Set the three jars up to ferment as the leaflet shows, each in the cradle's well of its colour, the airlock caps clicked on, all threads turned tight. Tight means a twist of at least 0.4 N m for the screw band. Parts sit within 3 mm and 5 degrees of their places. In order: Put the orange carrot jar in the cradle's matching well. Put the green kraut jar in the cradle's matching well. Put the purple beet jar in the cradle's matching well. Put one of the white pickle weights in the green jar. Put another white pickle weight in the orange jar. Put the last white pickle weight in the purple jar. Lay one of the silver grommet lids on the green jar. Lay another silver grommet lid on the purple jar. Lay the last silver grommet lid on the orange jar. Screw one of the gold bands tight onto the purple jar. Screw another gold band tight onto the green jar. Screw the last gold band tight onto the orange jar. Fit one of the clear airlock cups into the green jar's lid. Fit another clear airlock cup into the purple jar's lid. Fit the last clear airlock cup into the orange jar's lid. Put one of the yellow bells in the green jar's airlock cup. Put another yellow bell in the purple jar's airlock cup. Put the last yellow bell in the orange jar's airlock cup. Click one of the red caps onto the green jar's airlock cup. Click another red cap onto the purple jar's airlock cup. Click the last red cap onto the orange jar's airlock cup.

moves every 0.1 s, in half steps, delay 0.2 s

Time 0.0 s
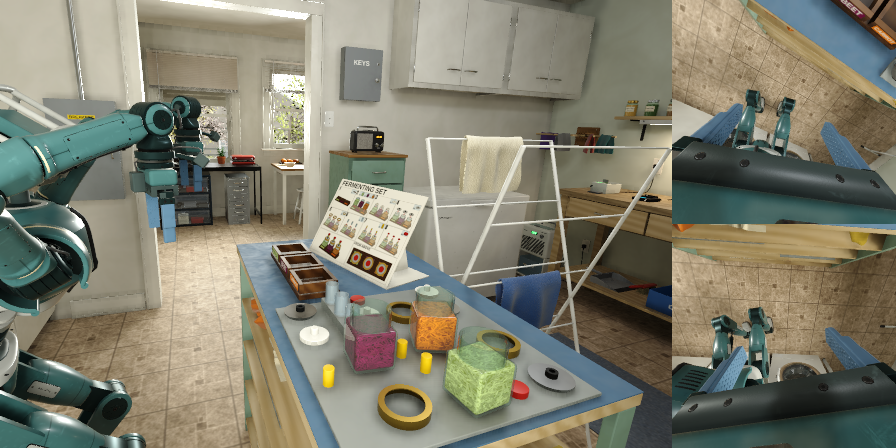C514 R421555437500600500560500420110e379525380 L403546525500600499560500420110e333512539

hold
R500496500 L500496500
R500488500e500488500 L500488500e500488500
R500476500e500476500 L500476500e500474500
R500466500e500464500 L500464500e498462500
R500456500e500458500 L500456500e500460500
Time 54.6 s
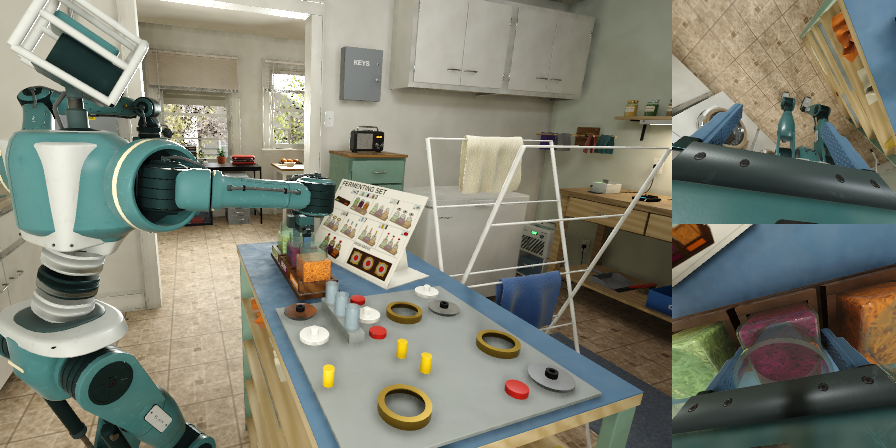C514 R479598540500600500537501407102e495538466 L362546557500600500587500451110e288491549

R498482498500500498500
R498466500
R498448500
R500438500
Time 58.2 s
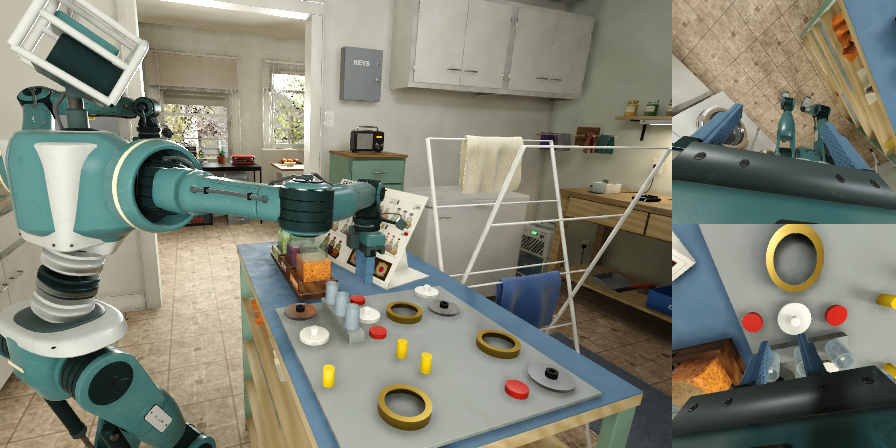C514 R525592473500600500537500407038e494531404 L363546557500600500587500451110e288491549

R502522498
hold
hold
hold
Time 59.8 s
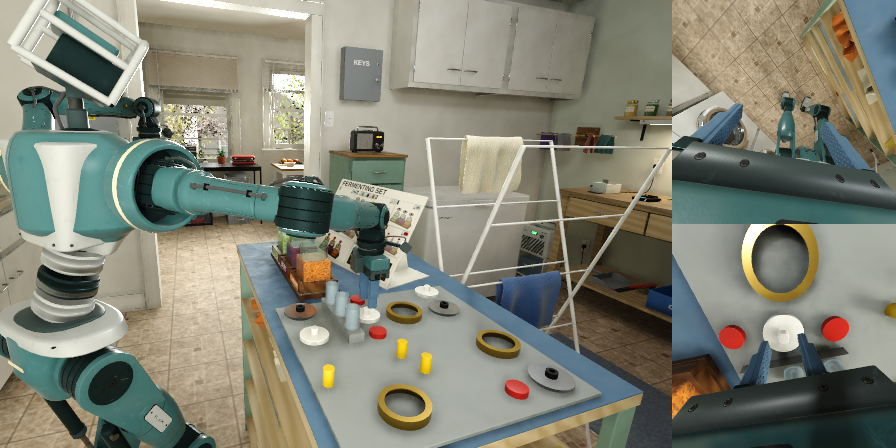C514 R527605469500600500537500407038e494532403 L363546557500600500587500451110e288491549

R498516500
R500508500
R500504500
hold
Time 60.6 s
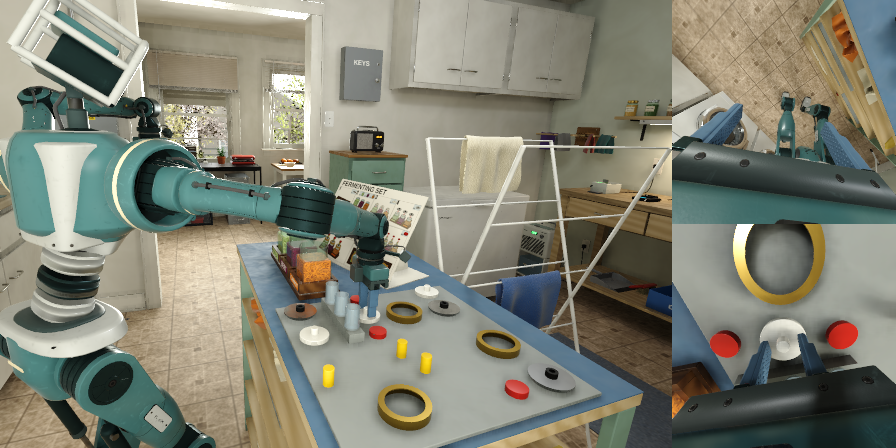C514 R527609469500600500537500407036e494532404 L362546557500600500587500451110e288491549

hold
hold
hold
R500496500
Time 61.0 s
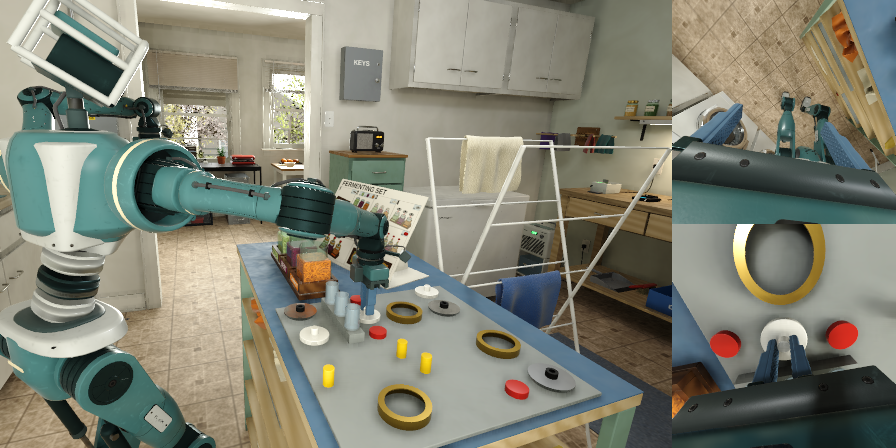C514 R527609469500600500537500407016e494532404 L362546557500600500587500451110e288491549

R498476504
R497452514
R493432535
R487422555
R479418576
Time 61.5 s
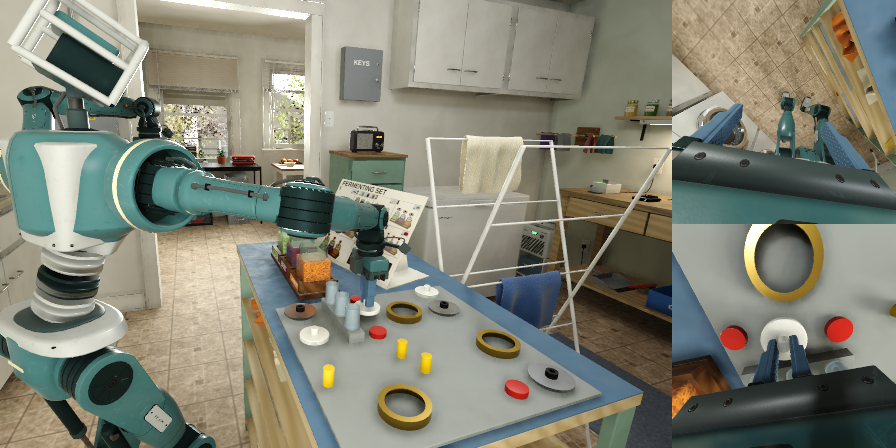C514 R526601473500600501537500407016e495532405 L362546557500600500587500451110e288491549

R474416593e524494568 Le500500500
R469420603e526488582
R466426608
R457436606
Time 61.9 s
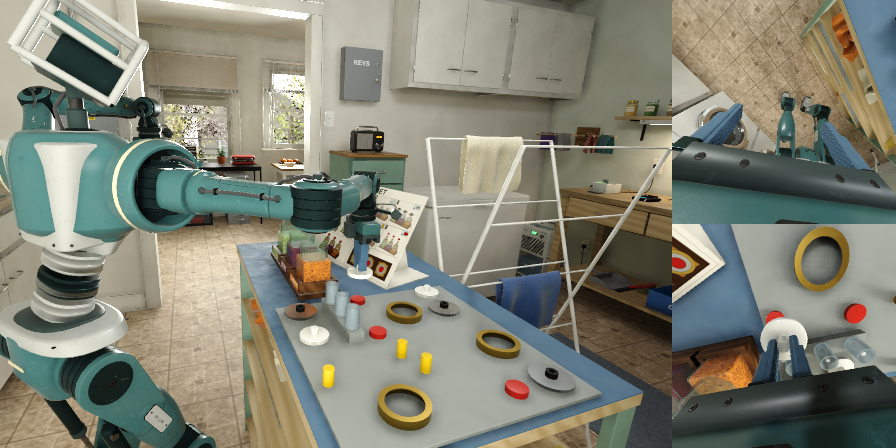C514 R521583491501600500537500407016e499531418 L363546557500600500587500451110e288491549

R454440609
R450444611
R446450611
R442456612e486476606
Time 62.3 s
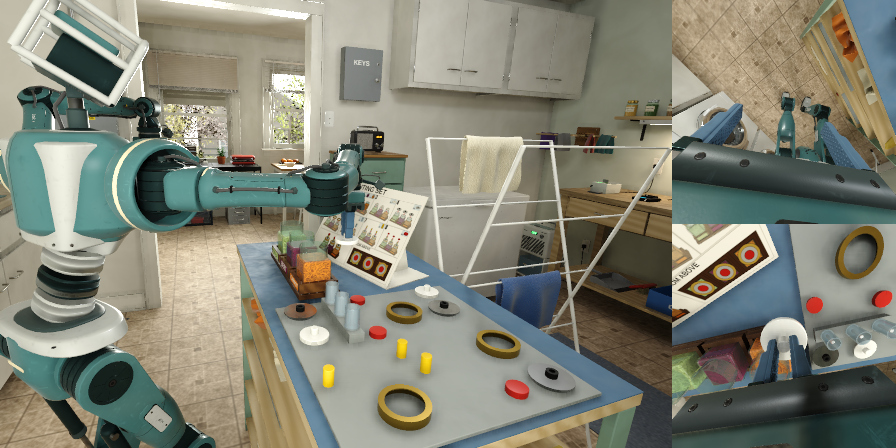C514 R511570514500600500537500407016e501528439 L363546557500600500587500451110e288491549

R438460612e476472607
R434468610
R428476609
R423484607
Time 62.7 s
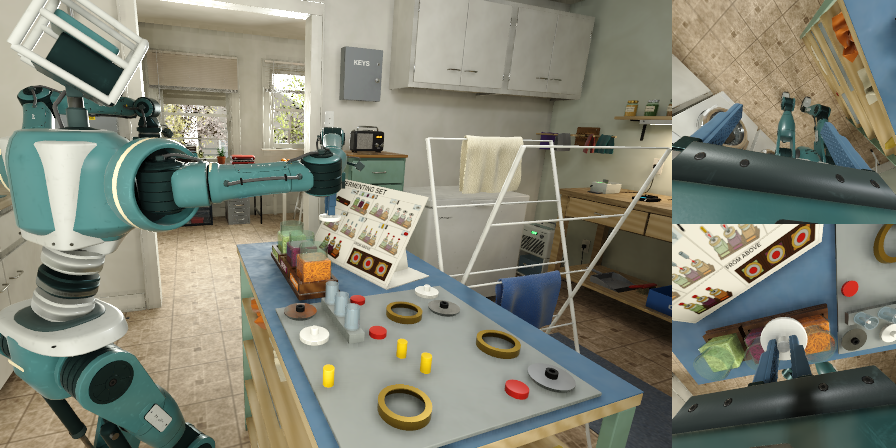C514 R498562537500600500537500407016e497523463 L362546557500600500587500451110e288492549

R421494604
R421510598
R422524589
R436540570
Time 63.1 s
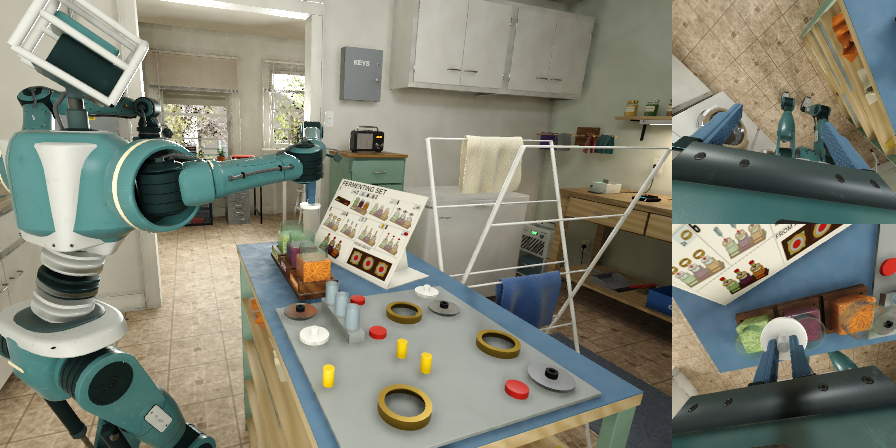C514 R483560557500600500537500407016e488521480 L363546557500600500587500451110e288491549

R452548549
R476548524
R493540509
R500524502
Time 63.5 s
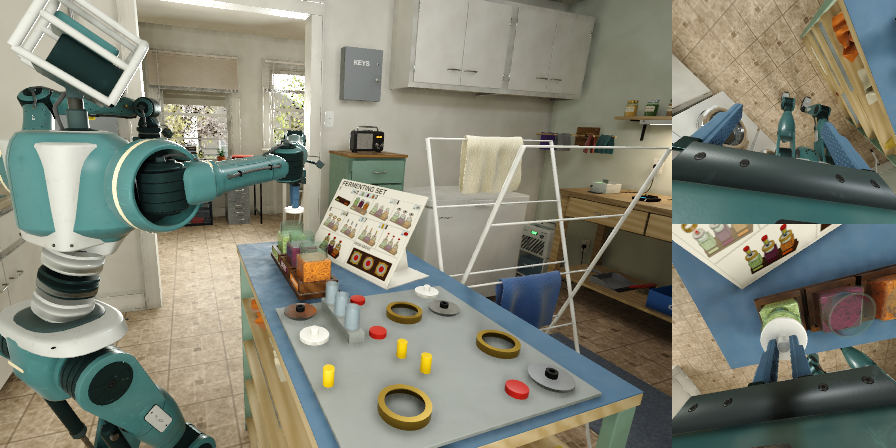C514 R470568570500600500537500407016e475523494 L362546557500600500587500451110e288491549

hold
hold
hold
hold
R498510496
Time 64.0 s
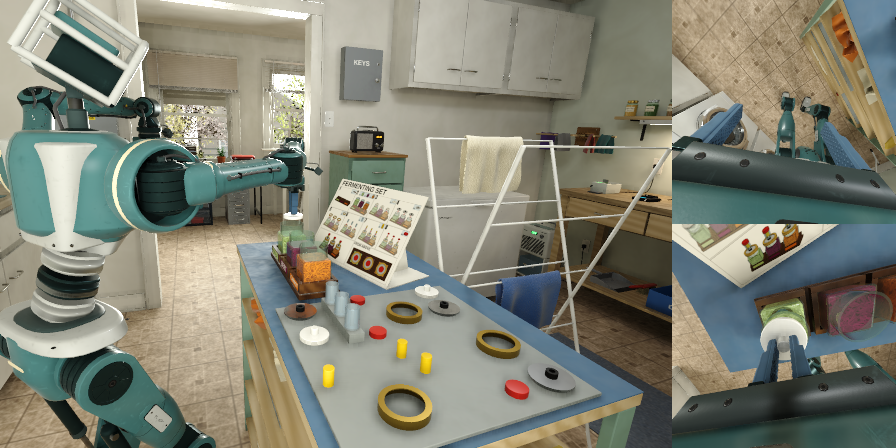C514 R470573570500600500537500407016e475526495 L362546557500600500587500451110e288491549

R493520495
R495532494
R498534498
R500536500
R500532500
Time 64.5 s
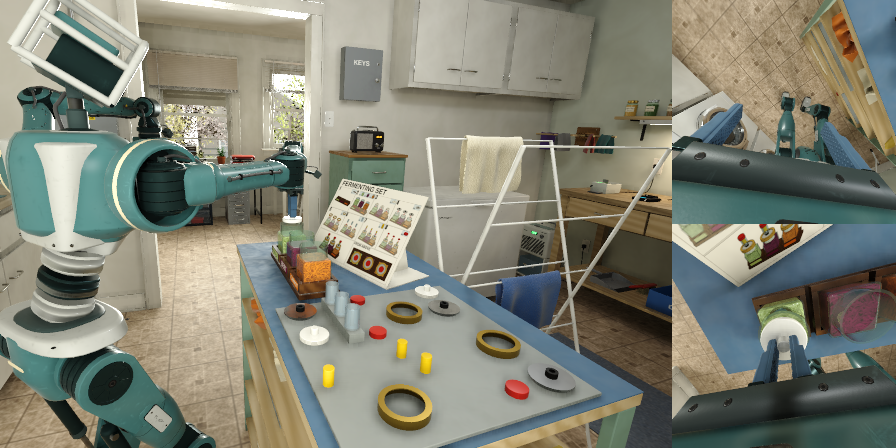C514 R469577570500600500537500407016e476528494 L363546557500600500587500451110e288492549

R500528500
R500522500
R500516500
R500512500
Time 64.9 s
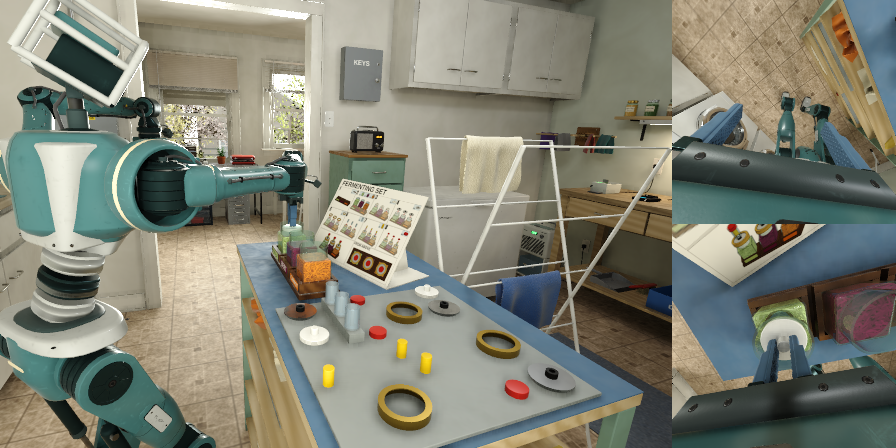C514 R469584570500600500537500407016e476532494 L363546557500600500587500451110e288492549

hold
hold
R500504500500500500513
hold
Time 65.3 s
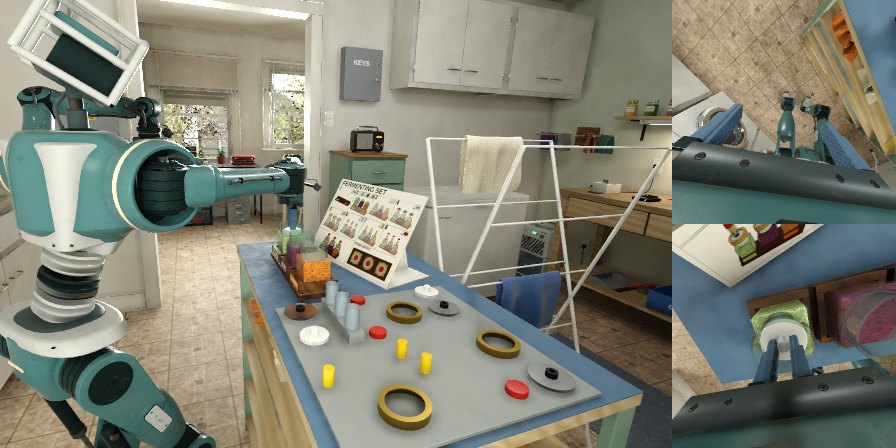C514 R469586570500600500537500407016e476532494 L362546557500600500587500451110e288491549

hold
hold
R500488500
R500468500
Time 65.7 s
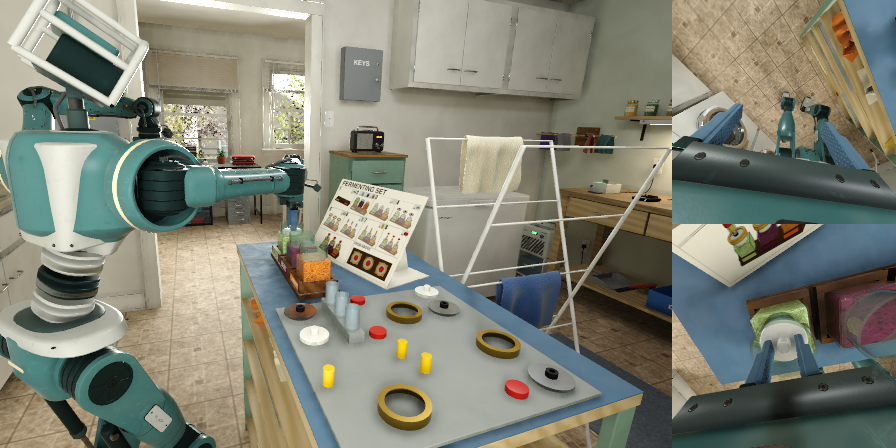C514 R469587570500600500537500407029e476533494 L363546557500600500587500451110e288492549

R501456492
R502460482
R508468461
R512472437
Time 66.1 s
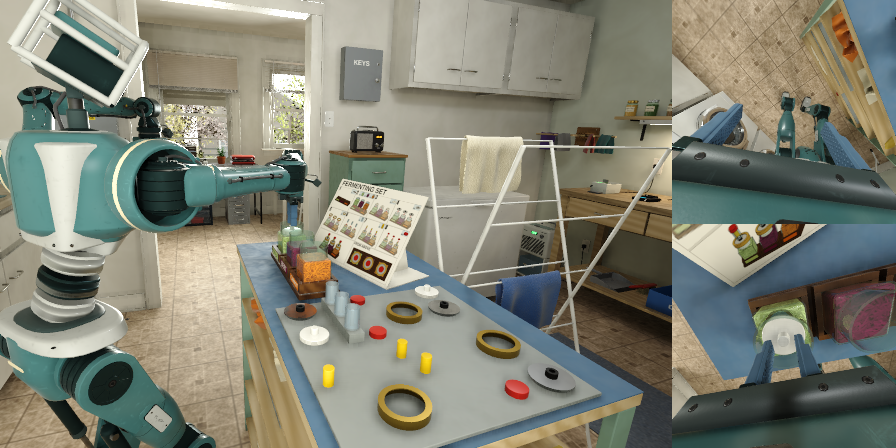C514 R469581569500600500537500407029e477530493 L362546557500600500587500451110e288491549

R518474412
R522478392
R525484377
R524490371
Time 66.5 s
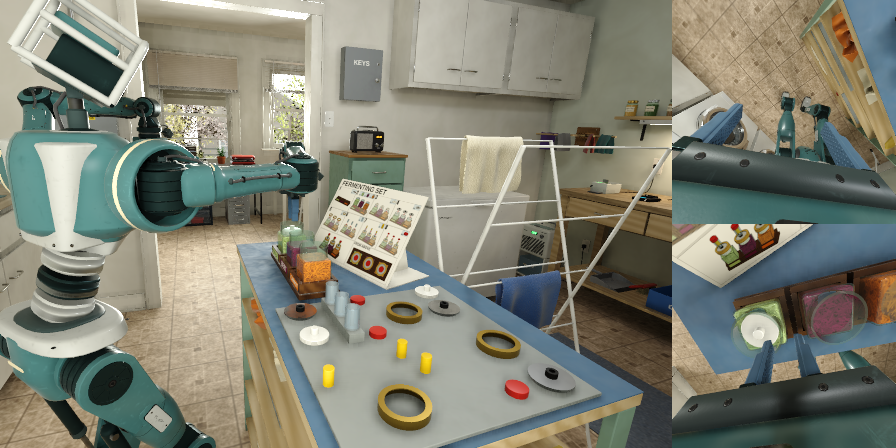C514 R472574554500600501537501407029e491528476 L363546557500600500587500451110e288492549

R526496369
R526500369
R526506369
R526510367
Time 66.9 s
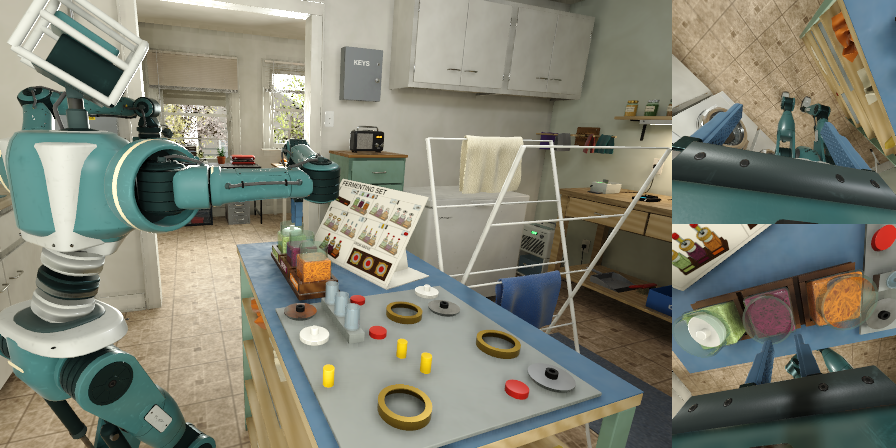C514 R478572530501600501537501407029e499528457 L363546557500600500587500451110e288492549

R526516367496500502500
R526520369
R526526371
R527530373
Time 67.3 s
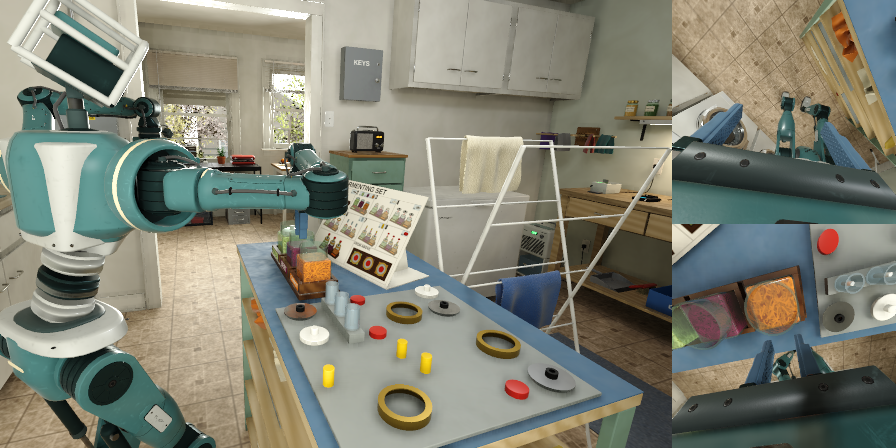C514 R483574502501600501537501407029e501530429 L363546557500600500587500451110e288492549

R527536373
R527542373500500500500e428494372
R525548379e421496385
R524552385
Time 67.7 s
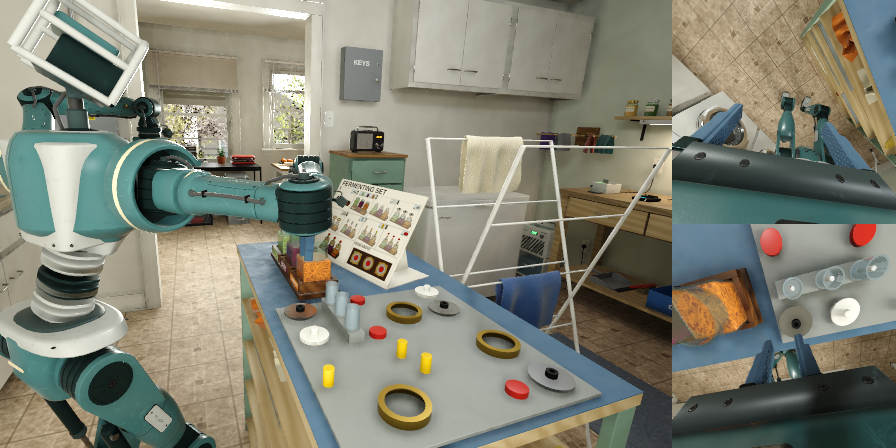C514 R489580475500600500537500407029e492530399 L363546557500600500587500451110e288492549

R519556400
R515558420
R511552449
R508544473
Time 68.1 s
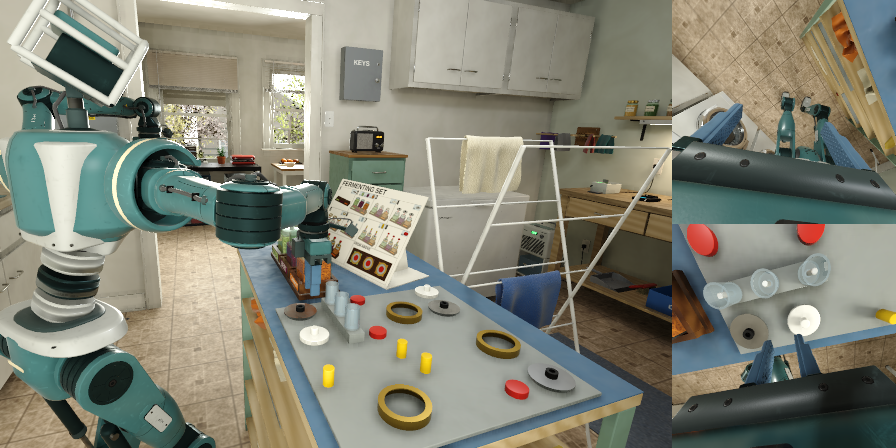C514 R495591451500600501537501407029e475528378 L362546557500600500587500451110e288491549

R503530490
R500514498
hold
hold
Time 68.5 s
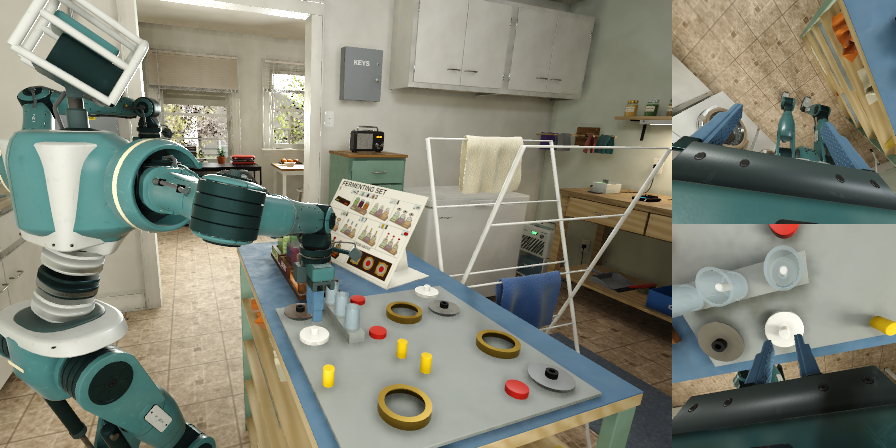C514 R496601444500600500537500407029e471526375 L363546557500600500587500451110e288491549

hold
hold
R502514500500500500508
R502528500
R502532500
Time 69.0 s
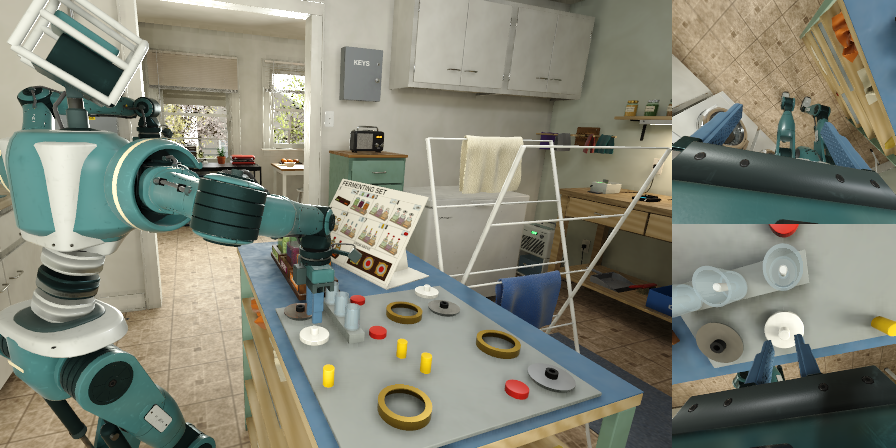C514 R496602444500600500537500407035e472526375 L362546557500600500587500451110e288491549

R500528500
R500522498e504506504
R500516500e502508500
R500508500
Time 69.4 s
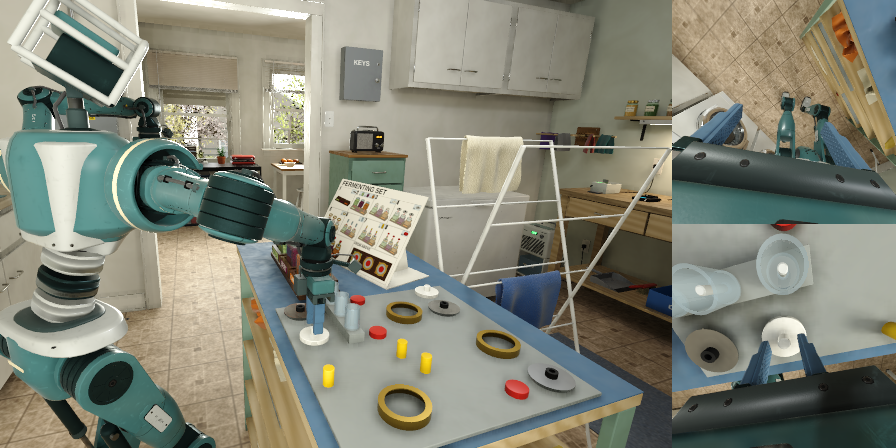C514 R496608444500600500537500407037e473526377 L363546557500600500587500451110e288491549

hold
hold
R500500500
R500500500500500500463
hold
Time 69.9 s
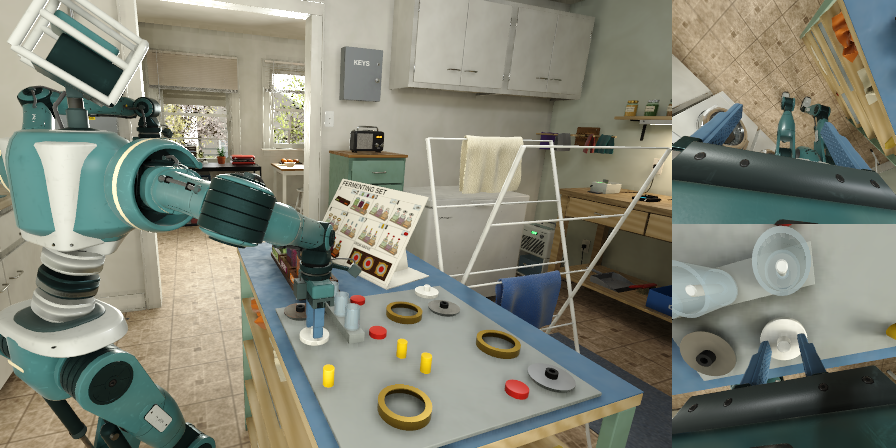C514 R496609444500600500537500407037e473527377 L362546557500600500587500451110e288491549

hold
hold
hold
hold
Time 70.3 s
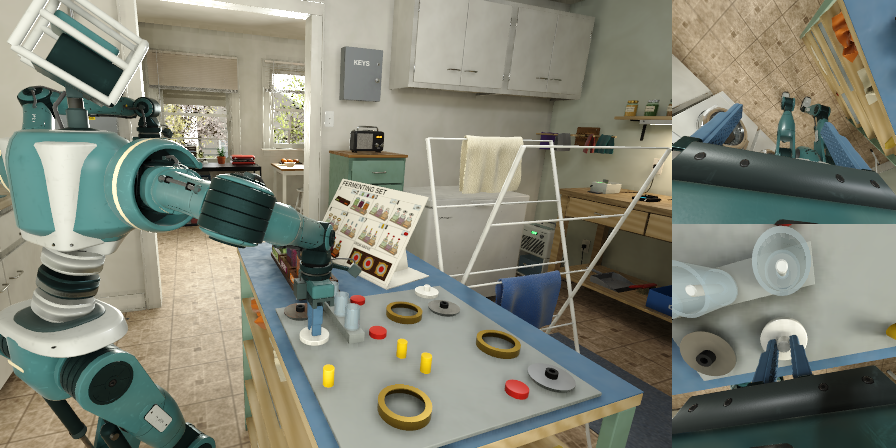C514 R496609444500600500537500407017e473527377 L362546557500600500587500451110e288491549

R500498502
R499484506
R495468514
R491454529
R486444545
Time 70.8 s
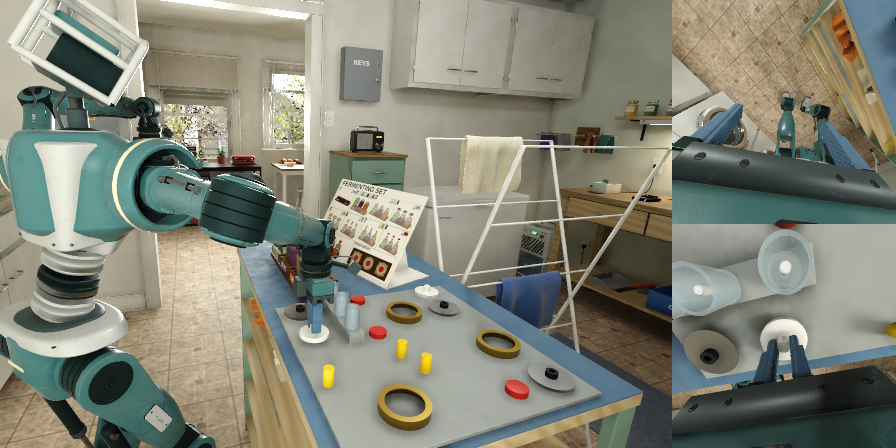C514 R496607445500600500537500407016e474527377 L363546557500600500587500451110e288491549

R482432564
R481424580
R482420592
R485422600
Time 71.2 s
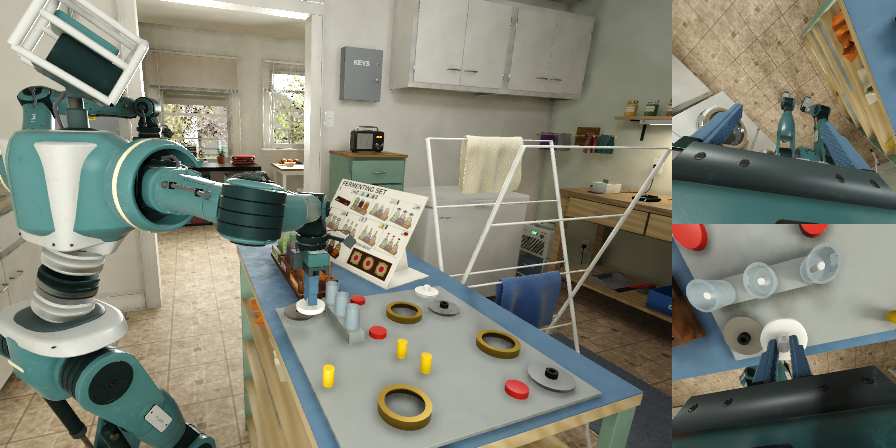C514 R492592458500600500537500407016e481528383 L362546557500600500587500451110e288491549

R490426605
R494432609
R498440613
R505450616
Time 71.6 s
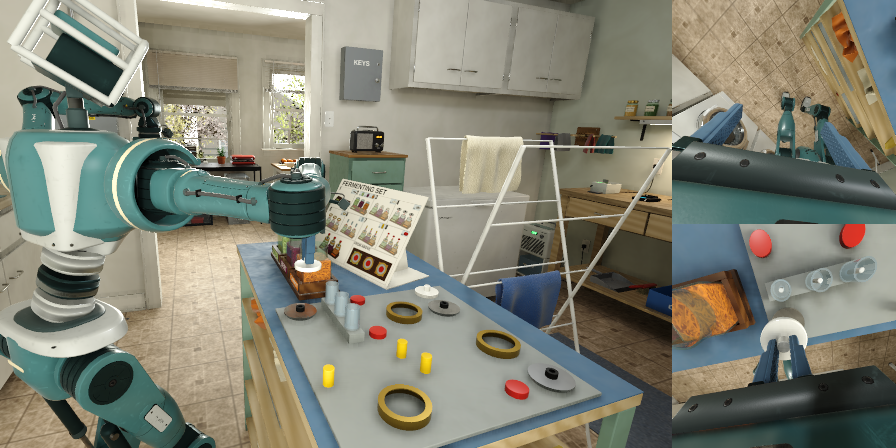C514 R490576480500600500537500407016e495530404 L363546557500600500587500451110e288491549

R508464612e527488616
R513478601e515486603
R516496583e507490580
R516512563
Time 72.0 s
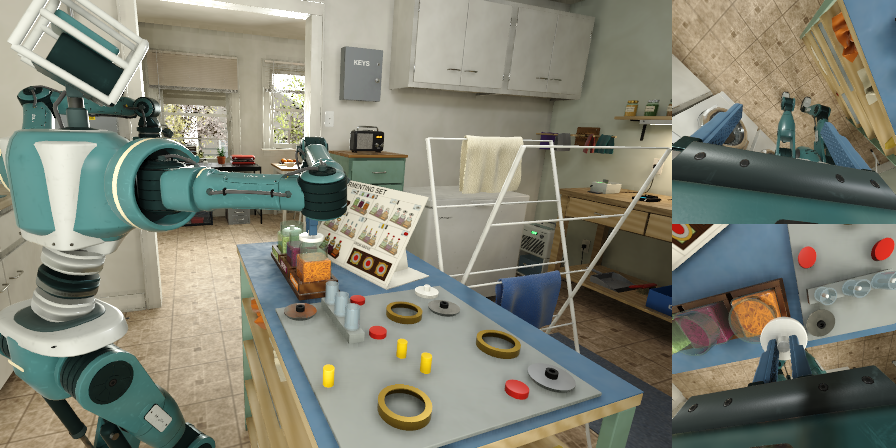C514 R491568501500600500537500407016e501529424 L363546557500600500587500451110e288491549

R511522535
R505528514
R502518502
hold
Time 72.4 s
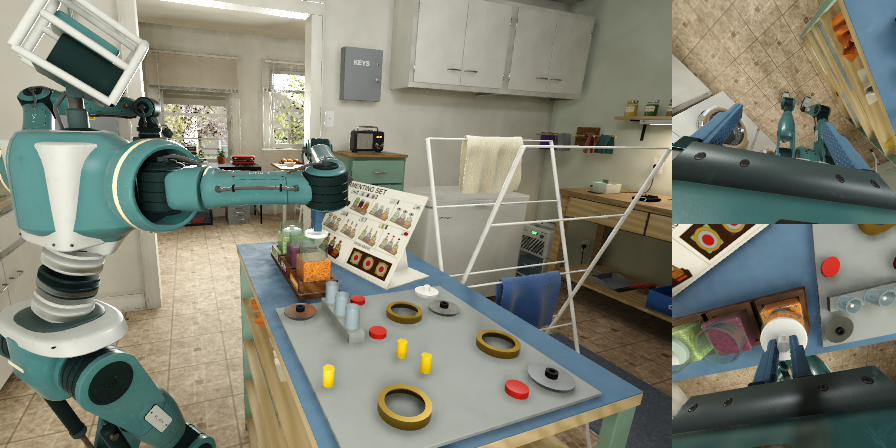C514 R493571512500600500537500407016e502528437 L363546557500600500587500451110e288491549

hold
R500500500
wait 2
R494510497
R489520495
R492528497
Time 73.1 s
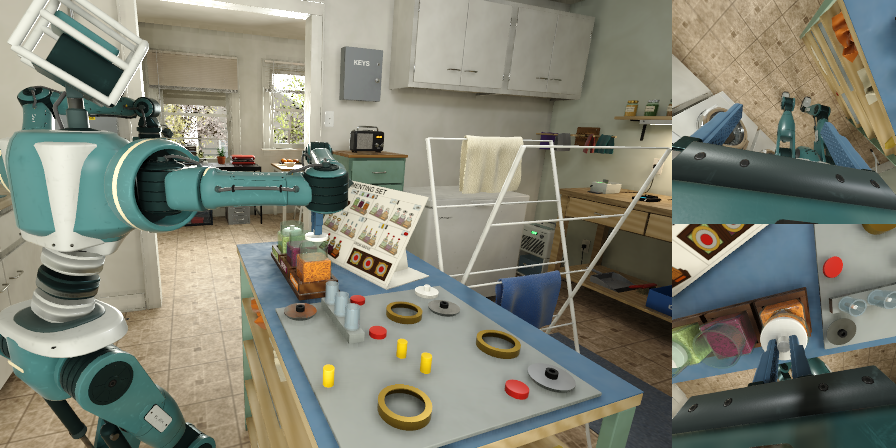C514 R493573512500600500537500407016e502529437 L363546557500600500587500451110e288491549

R496532498
R498536498
R500532500
R500528500
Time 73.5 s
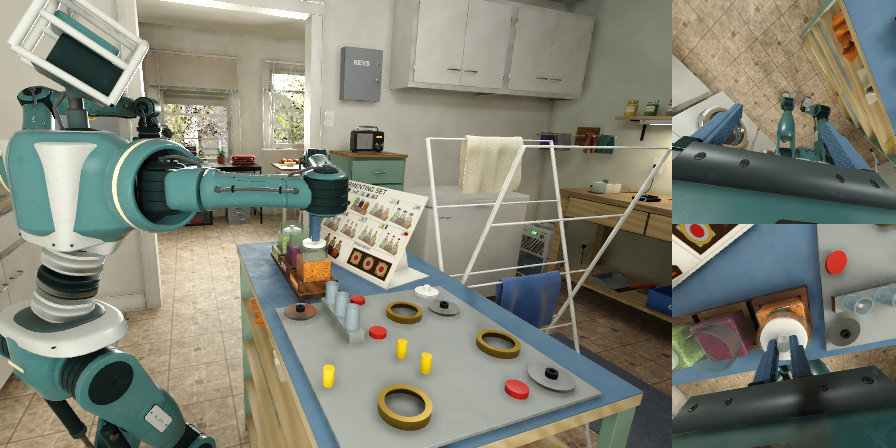C514 R491579512500600500537500407016e502531436 L363546557500600500587500451110e288491549

R500522500
R500516500
R500512500
hold
